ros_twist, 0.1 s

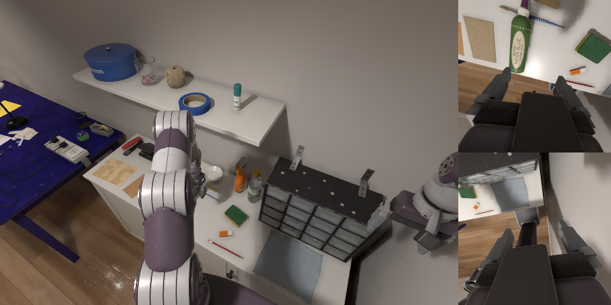R 395 -187 490, 0 0 -100, 0 -100 0, 94. L 422 446 197, 1 10 -99, 4 -99 -10, 94. Camera 13 41 989, 61 34 -71, 49 -87 0

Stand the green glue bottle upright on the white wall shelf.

right_twist: {linear: {x: 0.000, y: 0.000, z: 0.000}, angular: {x: 0.00, y: 0.00, z: 0.00}}
right_gripper: {position: 0.094}
left_twist: {linear: {x: 0.063, y: 0.143, z: -0.176}, angular: {x: 0.04, y: 0.11, z: -0.12}}
left_gripper: {position: 0.094}
